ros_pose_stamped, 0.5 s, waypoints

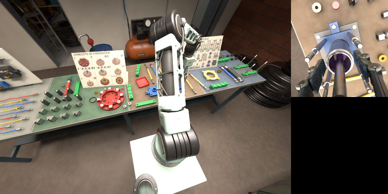R 503 -318 149, -1 0 -100, 100 -1 -1, 65. Base. Camera -10 116 702, 56 -15 -82, -26 -97 0
pose: {position: {x: 0.5034, y: -0.3183, z: 0.1489}, orientation: {x: -0.711, y: -0.703, z: 0.002, w: 0.002}}
gripper: {position: 0.0648}
base: {forward: 0.0000, left: 0.0000, turn_left: 0.000}

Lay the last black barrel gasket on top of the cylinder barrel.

pose: {position: {x: 0.5047, y: -0.3176, z: 0.2469}, orientation: {x: -0.711, y: -0.703, z: 0.002, w: 0.001}}
base: {forward: 0.0000, left: -0.0001, turn_left: 0.000}
